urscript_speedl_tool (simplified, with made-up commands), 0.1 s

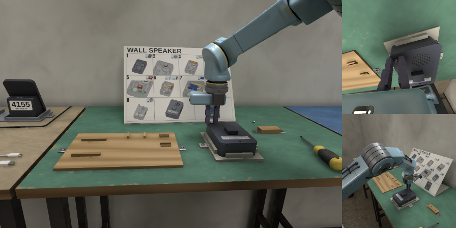R 139 231 652, 1 100 0, 100 -1 3, 13. Base. Camera 1091, 1 31 95, 100 -3 0

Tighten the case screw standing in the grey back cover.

speedl(in_tool([0.000, 0.000, 0.000, 0.00, -0.01, 0.14]), a=5)
rq_move(227)
set_base([0.000, 0.000, 0.00])
